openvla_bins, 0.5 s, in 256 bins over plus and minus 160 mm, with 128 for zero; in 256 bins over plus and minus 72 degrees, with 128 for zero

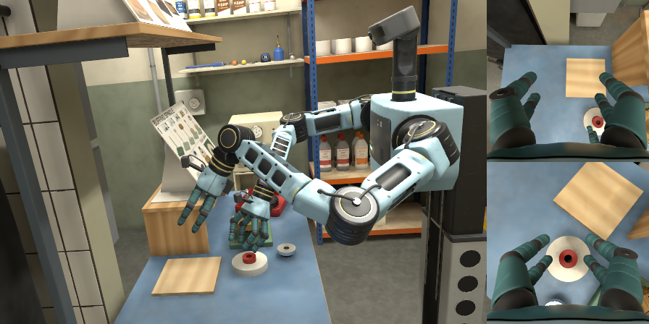R 1 228 1054, -37 93 -5, -58 -19 79, 51, tips 19 -34 131, 19 33 131, -19 33 131, -19 -33 131. L -125 129 919, -49 82 29, 5 -30 95, 90, tips 19 53 131, 19 -53 131, -19 -53 131, -19 53 132. Base. Camera 611, -9 -95 -29

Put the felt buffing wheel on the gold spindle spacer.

131 155 138 128 128 128 117 128 128 128 128 128 128 128 128 128 128 128 128 128 128 128 128 128 128 206 128 128 128 128 128 128 128 128 128 128 128 128 128 128 128
